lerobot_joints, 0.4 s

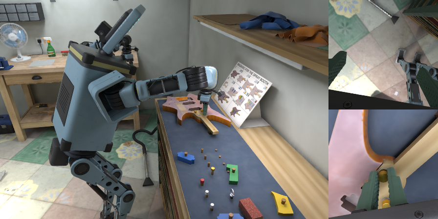R joints 130 34 -121 85 106 -71 94, 567 -233 74, 1 -1 -100, -76 -65 0, 15. L joints 138 83 -98 121 -80 101 -142, 375 415 191, 1 0 -100, -2 -100 0, 110. Torso joints 434. Base. Camera -233 -1136 711, 45 77 -46, 86 -51 -2
{"right_j1.pos": 130.5, "right_j2.pos": 34.0, "right_j3.pos": -121.0, "right_j4.pos": 85.4, "right_j5.pos": 106.0, "right_j6.pos": -70.5, "right_j7.pos": 94.3, "right_grip.pos": 14, "left_j1.pos": 137.5, "left_j2.pos": 83.3, "left_j3.pos": -98.3, "left_j4.pos": 121.2, "left_j5.pos": -80.0, "left_j6.pos": 101.2, "left_j7.pos": -142.4, "left_grip.pos": 100, "t1.pos": 433.5, "forward.pos": 0.0, "left.pos": 0.0, "turn_left.pos": 0.0}

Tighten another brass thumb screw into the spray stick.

{"right_j1.pos": 133.3, "right_j2.pos": 32.4, "right_j3.pos": -125.7, "right_j4.pos": 85.6, "right_j5.pos": 109.2, "right_j6.pos": -67.8, "right_j7.pos": 147.1, "right_grip.pos": 10, "left_j1.pos": 137.5, "left_j2.pos": 83.4, "left_j3.pos": -98.3, "left_j4.pos": 121.2, "left_j5.pos": -80.0, "left_j6.pos": 101.2, "left_j7.pos": -142.4, "left_grip.pos": 100, "t1.pos": 433.4, "forward.pos": 0.1, "left.pos": 0.1, "turn_left.pos": 0.0}
